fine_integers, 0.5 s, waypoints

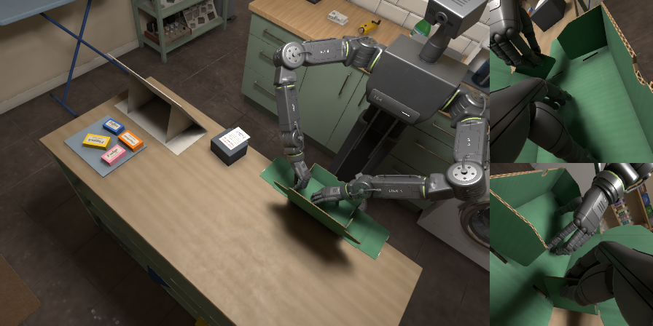R 500 -115 900, 28 5 -96, 6 100 7, 0, tips 12 33 105, 17 44 104, 4 45 105, -11 45 103, -30 43 92. L 453 5 858, -2 5 -100, -39 92 6, 81, tips 12 10 103, 18 -88 105, 3 -90 105, -10 -89 102, -24 -87 86. Base. Camera 1210 35 1918, -51 -30 -81, -63 77 12
50041,-11485,89970,995,28552,879,0,1176,3268,10469,1687,4392,10440,385,4463,10476,-1099,4547,10255,-3038,4313,9187,45304,455,85754,6276,-30639,-860,8060,1241,1033,10322,1788,-8774,10472,349,-8966,10527,-1019,-8929,10239,-2354,-8737,8604,0,0,0

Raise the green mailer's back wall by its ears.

49016,-11552,85657,1011,30364,753,0,1376,4668,9969,1672,3932,10258,386,4065,10376,-1052,4273,10161,-2803,4321,9147,45315,576,85033,6315,-30501,-1343,8054,1239,1058,10372,1789,-8821,10472,7,-9498,10543,-1016,-8904,10244,-2399,-8748,8581,-4,-1,-2
